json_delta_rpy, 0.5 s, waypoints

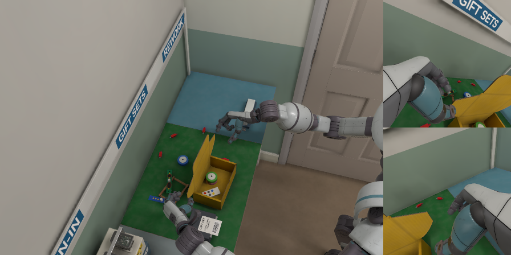R 794 -87 149, 30 64 -71, 87 -49 -7, 48, tips 21 11 153, 21 105 155, 9 54 93. L 811 322 190, 5 -83 -56, -100 -5 -2, 34, tips 22 -31 153, 30 -85 155, 6 -85 154. Camera 378 974 1686, 30 -53 -79, -90 -43 -5

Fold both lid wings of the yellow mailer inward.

{"right": {"position": {"x": 0.9, "y": 0.5, "z": -0.7}, "grip": 0.66, "thumb": {"thumb_x": 0.5, "thumb_y": -16.6, "thumb_z": 0.6}, "index": {"index_x": 6.2, "index_y": 16.9, "index_z": 0.2}, "middle": {"middle_x": -2.6, "middle_y": 30.3, "middle_z": 48.6}}, "left": {"position": {"x": -0.2, "y": 0.2, "z": 0.1}, "thumb": {"thumb_x": -0.1, "thumb_y": 0.3, "thumb_z": 0.0}, "index": {"index_x": 0.0, "index_y": 0.2, "index_z": -0.1}, "middle": {"middle_x": 0.0, "middle_y": 0.6, "middle_z": -0.1}}}
